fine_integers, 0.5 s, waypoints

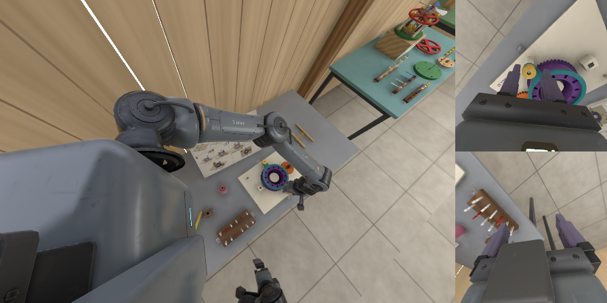R 253 -197 220, 0 0 -100, 0 -100 0, 94. L 522 103 102, 0 0 -100, -88 48 0, 42. Base. Head 80 68. Camera 170 56 954, 6 37 -93, 98 -17 0
25348,-19714,22011,31415,3,-2,9400,52161,10327,10247,-15989,27000,-38,4174,0,0,0,13967,11883

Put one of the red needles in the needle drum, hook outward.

25374,-19669,22007,31416,0,-1,9400,35239,5096,11632,-22835,21534,48,1674,8,8,1,13955,11883
